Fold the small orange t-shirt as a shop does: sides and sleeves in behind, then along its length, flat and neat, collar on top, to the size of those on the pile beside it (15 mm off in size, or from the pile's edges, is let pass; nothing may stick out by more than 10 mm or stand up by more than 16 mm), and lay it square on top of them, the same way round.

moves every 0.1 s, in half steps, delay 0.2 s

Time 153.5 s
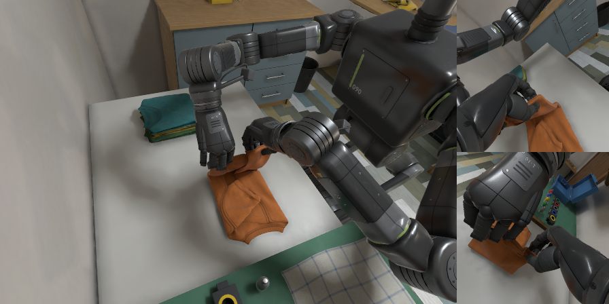C550 R502615338497600507538508408003t517539623i520558625m505557625r488552622l473554610e517588425 L530615348494599514537515408004t516461623i521442625m505442625r488446622l473446609e595603278

R515512466504500501500 L515514466504500501500l500501500
R514518467504500501500 L515518466505500503500
R514522469503500504500 L514522467507500503500i500511497
R516524468503500504500 L514526469505500503500
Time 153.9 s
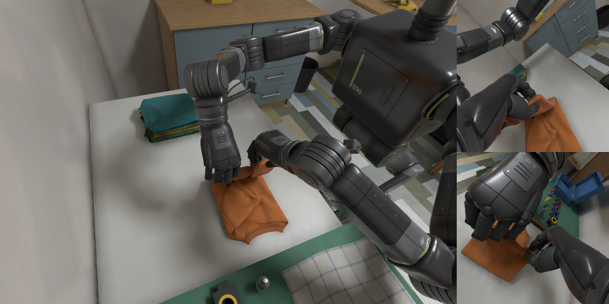C550 R505618330496599510537511408003t517539623i520558625m505557625r488552622l473554610e519587417 L533618340493598518537519409004t516461623i520442625m504443625r488447622l473446609e603604273

R514526470502500502500 L512528471504500501500
R513526473502500502500 L513528473504500501500t501486495
R511526475502500502500e513492473 L511526475504500501500
R512526477502500502500e509484476 L512526477505500503500
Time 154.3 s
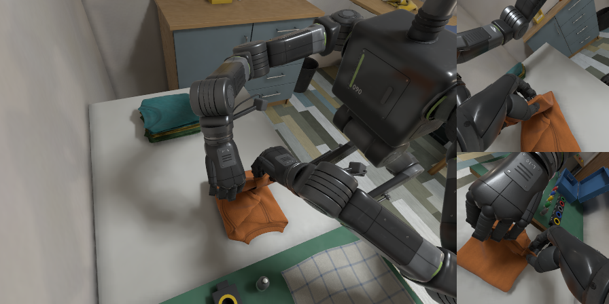C550 R508623324495599513537514408003t517539623i520558625m505557624r488552622l473554610e522588411 L535624334491597521537523410004t516461623i521442626m504443625r488447622l473447609e610607271

R508522480502500502500e510482478 L510526480
R510524481502500502500e511488475 L510526480504500501500
R509522482502500502500e513488475 L507522482504500501500
R509524484502500502500e514488477 L509524482504500501500
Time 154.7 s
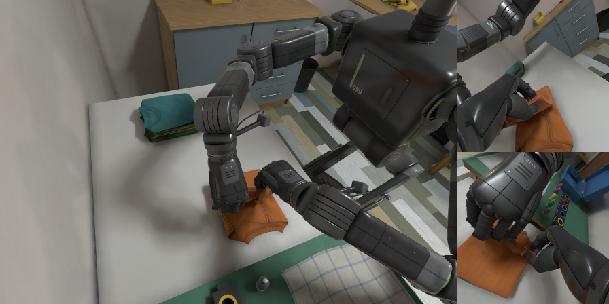C550 R509628319494599515537516409003t517539623i520558625m505557624r488552622l473554610e524586406 L537629329490597524536526411004t516461623i521442626m504443625r488447622l473447609e617610270

R507524486502500502500e514494477 L507524484502500502500
R507522486e514498477 L507524486502500502500
R508520488502500502500e516500476 L506522489502500502500
R506520489e516500478 L506522489502500502500
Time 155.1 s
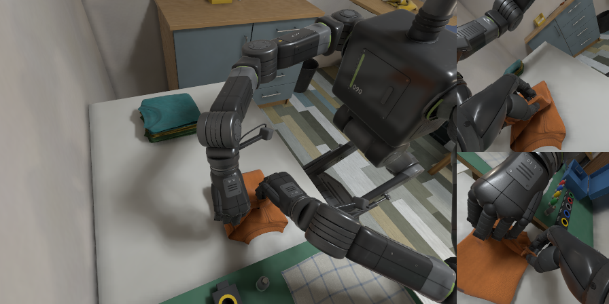C550 R511634315493598517537518409003t517539623i520558625m505557624r488552622l473554610e527583401 L538634325489596527536529411004t516461623i521442626m504443625r488447622l473447609e621611270

R506520491 L506520489502500502500
R505518493500500502500 L506520491502500502500
R505516493502500502500 L505516493502500502500
R505514493 L503516495
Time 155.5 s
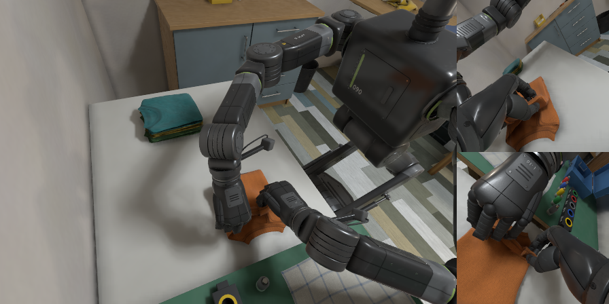C550 R512638312493598518537520409003t517539623i520558625m505557624r488552622l473554610e529584398 L539639322488595529536531412004t516461623i521442626m504443625r488447622l473447609e624613270

R504510497 L502508498
hold
hold
hold
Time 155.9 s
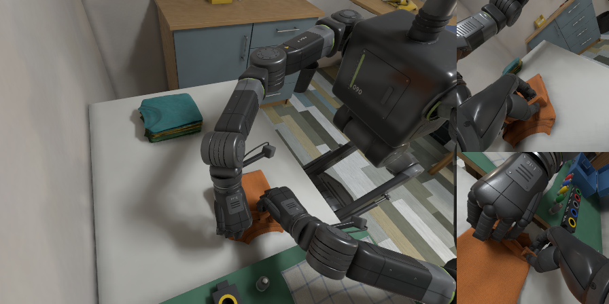C550 R512641311492598520537521409003t517539623i520558625m505557624r488552622l473554610e532585395 L539642321488595530536532412004t516461623i521442626m504443625r488447622l473447609e625614270

L502498502
hold
hold
R501498506 L501498504
hold
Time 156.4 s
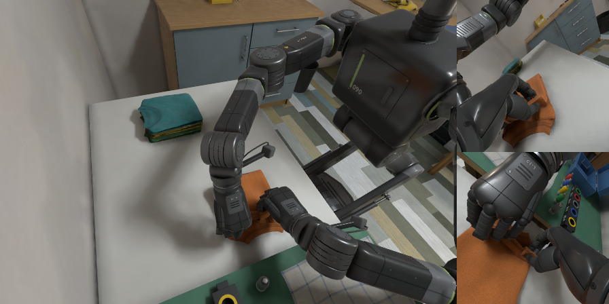C550 R512641311492598519537521409003t517539623i520558625m505557624r488552622l473554610e532585395 L540642321488595530536532412004t516461623i521442626m504443625r488447622l473447609e626614270

hold
hold
hold
R502496502498500500500t500511496i500492497m500497499r500501500l500501500 L502498502498500498500t501487495i500510496
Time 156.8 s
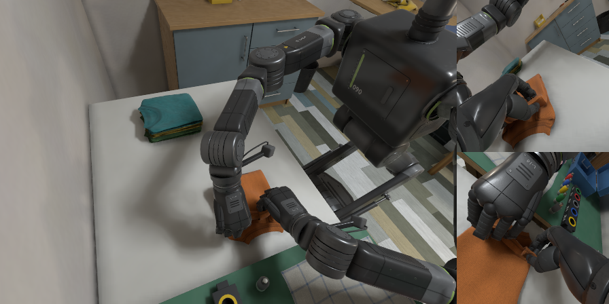C550 R512641311492598519537521409003t517539623i520558625m505557624r488552622l473554610e531585395 L540642321488595530536532412004t516461623i521442626m504443625r488447622l473447609e625614270

R502496502496500499500t499504499i500497499m499500500r500504500l500504500 L502498500493500497500t500494498i500505498m500501499r500497499l499496500
R502496500493500497500t499495501i500503500m499504501r500508500l499508500 L502496500491500498500t499504500i500498499m500496500r500493499l499491500
R502498500493500497500t498493501r500508500l500506499 L502496500491500498500t499505501m500497501r500493499l500492500
R504498499t499490501i500506500m500506500r500508500l501507500 L502496500491500496500t499509501i500494500m500493501r500491500l500493500
R504496499496500499500t499494501i500503500m500502500r500503500l500504500 L502498500491500496500i500496500m500497500r500495500
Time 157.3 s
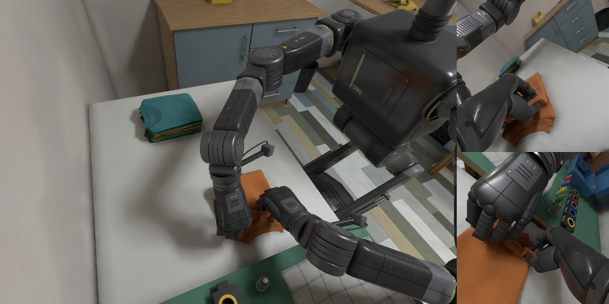C550 R512641311493598517537518409008t516537623i521559625m504559625r488558622l472560609e531586396 L540642321489596526536528411008t516464624i521441625m504441625r488443621l472441609e625614270

R504496499493500497500t500495500i500504500m500504500r500504500l500506500 L502496500491500496500t500506500i500495500m500496499r500495500l500494500
R502498500493500497500t500498500 L502496500491500498500t500501500i500498500m500499500r500498500l501497500
R502498500493500497500t500497500i500504500m500504500r500504500l500504500 L502496500491500498500t500503500i500497500m500496500r500496500l501495500
Rr500503500 L502498500491500496500i500497500l500497500
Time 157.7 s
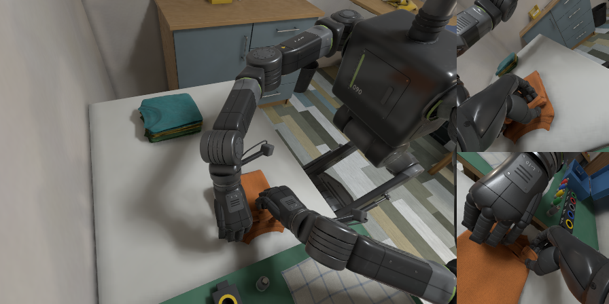C550 R513641310495599513537514408020t515529624i521564625m504564625r488564622l473566609e530587397 L540642320492598520537522410021t515472624i521435625m504436625r488435621l472434609e624612269

R504496499495500497500t500497500i500503500m500503500r500503500l500503500 L502498500491500496500t500503500i500497500m500496500r500496500l500496500
R504498499493500497500r500503500 L502498500491500496500m500498500r500498500l500498500
R502498500493500497500t500497500i500503500m500503500r500503500l500503500 L504498499491500498500t500503500i500497500m500497500r500497500l500497500
R502498502496500499500 L502496500491500498500
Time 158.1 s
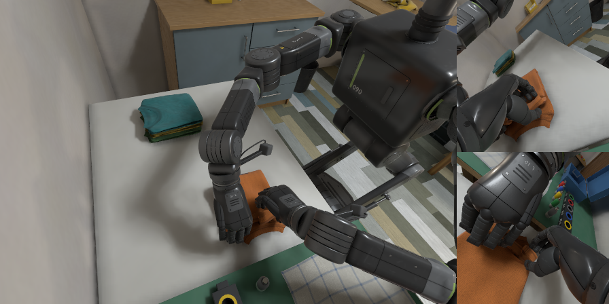C550 R513641309497599510538510408027t515526624i521568625m504568625r488568622l472570609e529588398 L540642319494599514537515408027t515474624i521432625m504432625r488431621l473429609e622611269

hold
R502498502498500500500 L500498502498500498500
hold
hold
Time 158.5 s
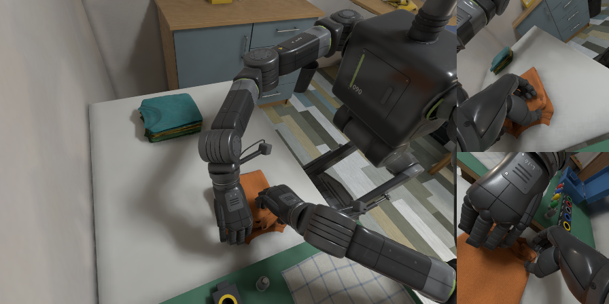C550 R513641309497600507538508408032t515524624i521570625m504570625r488571622l472572609e529589399 L541642318496599510538511408032t515476624i521430625m504429625r488429621l472427609e621610269

hold
hold
hold
hold
L501496504
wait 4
R502496502491500496500i500499500m500499500e492500512 L502496502487500495500i500501500m500501500r500501500l500501500
R506494499482500491500r500499500l500499500 L502496500475500489500t500499500i500499500m499500500r500502500l500502500
R506496499478500490500e485514528 L502494498469500488500i500501500m500501500r500501500l500501500
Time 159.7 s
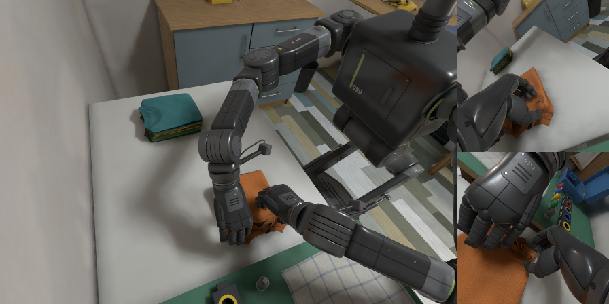C550 R513641309497600507538507408032t515524624i521571625m504570625r488571622l472572609e529589400 L541642319496599510537511408032t515477624i521430625m504429625r488429621l472427609e621610269

R507498496478500492500t500501500 L502496498473500489500
R509498492482500493500 L505496495480500492500
R510498490487500495500e499510504 L505496493484500493500
R508498490491500496500e500502500 L506496491487500497500
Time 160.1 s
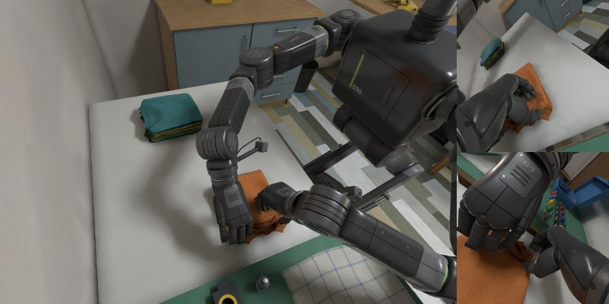C550 R514641307502600494538493408031t515524624i521570625m504569625r488570622l472572609e526591405 L541642317503600492538492408031t515476624i521430625m504430625r488430621l472428609e615607269

R507500493491500496500e502500498 L506498491489500496500e493486497
R507498493491500496500 L506498489491500496500
R508498490493500497500 L506498489493500497500
R510500488496500499500 L508500488493500497500
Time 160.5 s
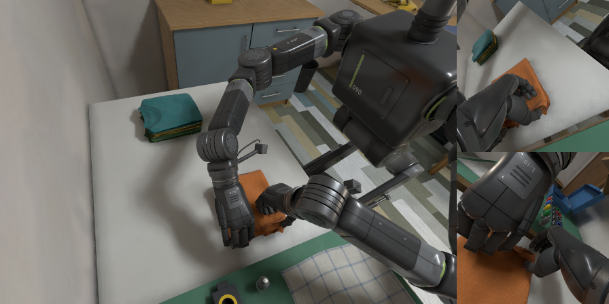C550 R516641304506599486537485408030t515525624i521570625m504569625r488570622l472572609e526592406 L542642315507598483537482409030t515476624i521431625m504430625r488430621l472428609e613605269

R509500486496500499500 L509498486
R509500484 L509498484
R511500485498500498500 L509498484498500500500
R511498485 L507498486
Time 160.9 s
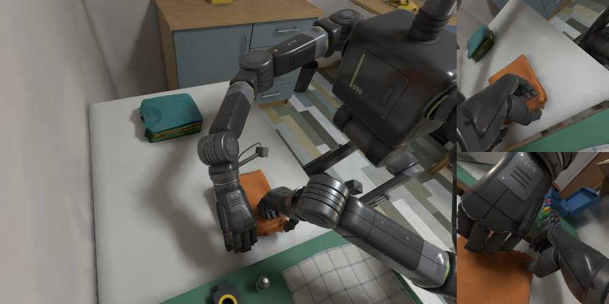C550 R517641301507598482537481409030t515525624i521570625m504569625r488570622l472572609e527593404 L544642312509597479537477410030t515476624i521431625m504430625r488430621l472428609e614603268

R508494488 L505496487
R506488491498500500500 L506490489
R505482493 L505482493
R505478497 L504476497
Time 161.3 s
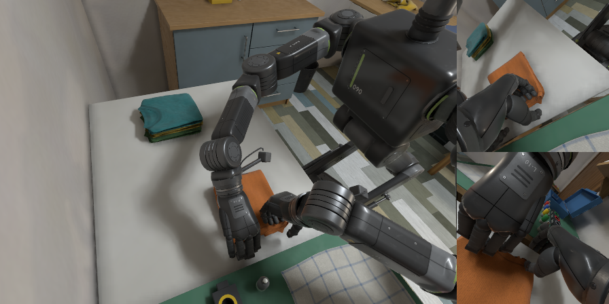C550 R519641298508598481537480409030t515525624i521570625m504569625r488570622l472572609e529594401 L545642308509597478537476410030t515476624i521431625m504430625r488430621l472428609e616603267

R502476500 L502476500
R501476504 L502478502
R499478504502500502500 L501480504
R499478506 L501480504502500500500
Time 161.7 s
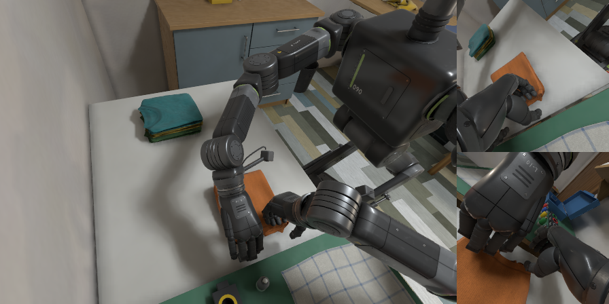C550 R520638297508598481537479409030t515525624i521570625m504569625r488570622l472572609e529592400 L545638307509597478537476410030t515476624i521431625m504430625r488430621l472428609e617601267

R500478508502500502500 L501480504504500501500
R498478511502500502500 L501480506
R498478511504500501500 L500480508504500501500
R496478511504500501500 L500482508504500501500
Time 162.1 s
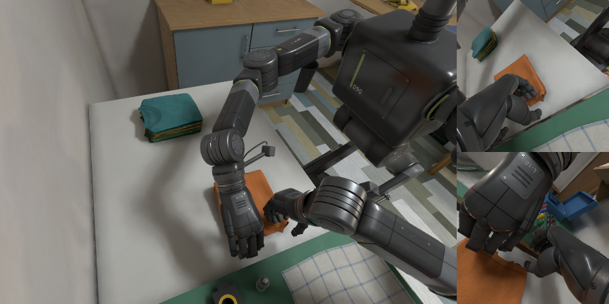C550 R519634297507598482537481409030t515525624i521570625m504569625r488570622l472572609e528590400 L545635307509598480537478410030t515476624i521431625m504430625r488430621l472428609e616600266

R495480513504500501500 L500484508505500503500
R495480513505500503500 L500484508505500503500
R495480515505500503500 L498484511507500503500
R495482515505500503500 L498484511507500503500
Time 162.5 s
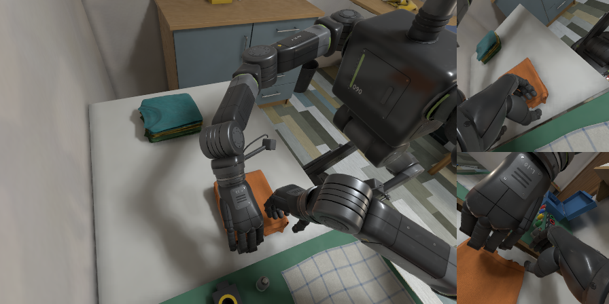C550 R518630299506599485537484409030t515525624i521570625m504569625r488570622l472572609e527587401 L545631308507598482537481409030t515476624i521431625m504430625r488430621l472428609e616600266

R495484515504500501500 L498486511505500503500
R495484515504500501500 L498486511504500501500
R495484515504500501500 L499488513504500501500
R495486515505500503500 L499488513505500503500
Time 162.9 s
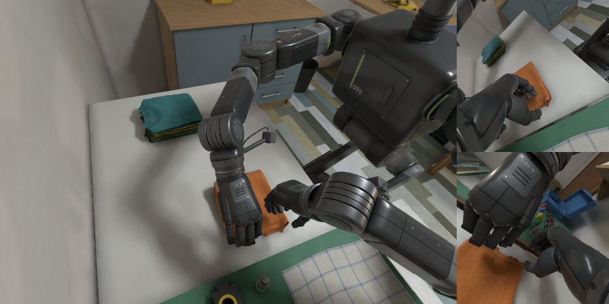C550 R517627302504599488538487408030t515525624i521570625m504569625r488570622l472572609e526584402 L545629310505599486537485408030t515476624i521431625m504430625r488430621l472428609e616599266

R497488513504500501500e498482500 L498490511505500503500
R498490511e498486500 L499492506
hold
hold
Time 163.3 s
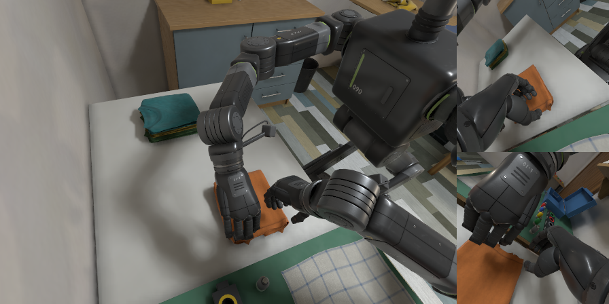C550 R516625304503600491538491408030t515525624i521570625m504569625r488570622l472572609e525582404 L544627312504599490537489408030t515476624i521431625m504430625r488430621l472428609e616600266

hold
R494492522500506502500t500499500l500501500 L502494500l500499500
R486486542502512502500m500501500r500501500 L504492497502500500500t500501500i500499500m500499500r500499500
R477480558502516502500 L503488495502498500500
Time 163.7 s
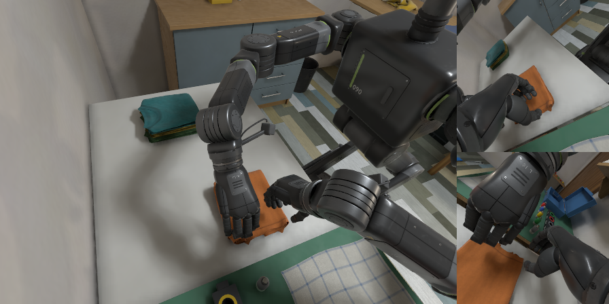C550 R515625305504600492538491408030t515525624i521570625m504569625r488570622l472572609e525581404 L544627312504599490538490408030t515476624i521431625m504430625r488430621l472428609e616600266

R478480560502516500500t500499500i500501500l500501500 L501490496502498500500l500499500
R478480560502518502500 L501490494502498500500
R478480560502520502500m500501500r500501500l500501500 L500490492504498499500t500501500i500499500m500499500r500499500
R478480560502520500500e482474561 L500488492
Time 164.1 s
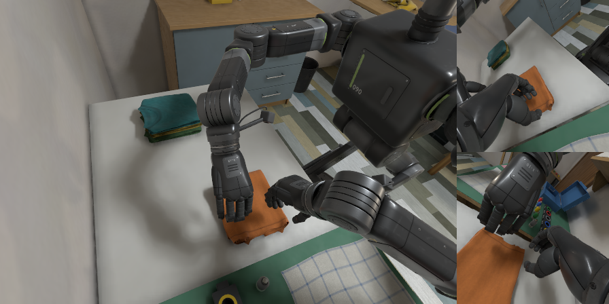C550 R512622314502600493529493405032t515524624i521570625m504570625r488571622l472572609e520579415 L544625311504600492538491408032t515476624i521430625m504430625r488429621l472427609e616599266

R478480560502522500500t500499500i500501500l500501500 L499488494502498500500l500499500
R480482559504522499500 L497488496502498498500
R481484557504524499500m500501500r500501500 L497490496502498498500t500501500i500499500m500499500r500499500l500499500
R482486553504524499500 L495490497
